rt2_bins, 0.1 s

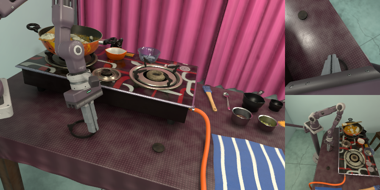R 396 -29 34, 14 -28 -95, -89 -46 0, 2. Camera 193 -589 535, 48 71 -52, 86 -50 11

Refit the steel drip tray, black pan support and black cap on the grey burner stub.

0 128 128 132 128 128 128 254
